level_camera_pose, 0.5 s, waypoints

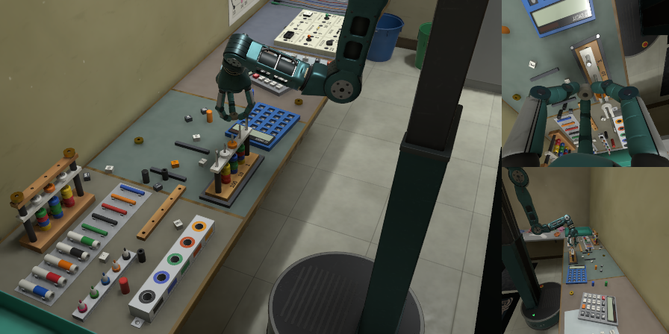R -45 822 1239, -1 100 -1, 23 0 -97, 22, tips 0 -19 151, 17 10 151, -17 10 151. Base. Camera 1008, 0 63 77, 100 0 0
R489706560499600499523500403022t500500500i500500500m500500500 B500500500

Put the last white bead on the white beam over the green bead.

R493707556500600500509500400007t500511495i486492492m515491492
